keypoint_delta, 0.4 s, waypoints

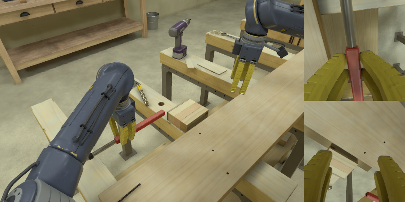R 273 421 612, -11 99 -2, -31 -5 -95, 70. L -121 534 493, -4 100 7, -64 -8 77, 17. Camera 668, -3 62 79, 100 5 0

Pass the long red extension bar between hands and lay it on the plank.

R483520468461497484525500500 L623496482515502487499498506
